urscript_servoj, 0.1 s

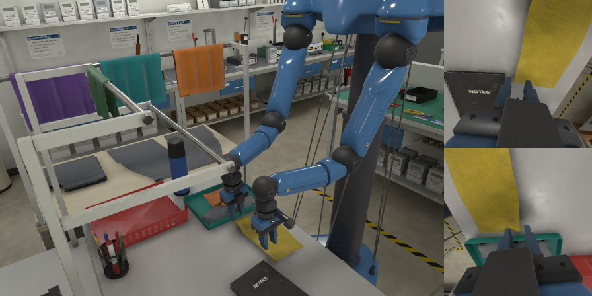R joints -24 26 64 2 -96 -70, 526 -12 68, -10 0 -99, 99 6 -11, 28. L joints -5 17 78 1 -100 -81, 520 176 69, -9 0 -100, -99 -6 9, 28. Torso joints 732. Base. Camera 1032 823 834, -43 -78 -45, -86 50 -5
servoj([-0.4128, 0.4580, 1.1144, 0.0374, -1.6697, -1.2133]) # right
rq_move(179) # right
servoj([-0.0831, 0.2959, 1.3680, 0.0123, -1.7509, -1.4210]) # left
rq_move(178) # left
set_torso([0.732])
set_base([0.000, 0.000, 0.0000])

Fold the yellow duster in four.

servoj([-0.4315, 0.4629, 1.1392, 0.0289, -1.6929, -1.3429]) # right
rq_move(168) # right
servoj([-0.0914, 0.2209, 1.5038, 0.0223, -1.7666, -1.2713]) # left
rq_move(167) # left
set_base([0.000, 0.000, -0.0004])
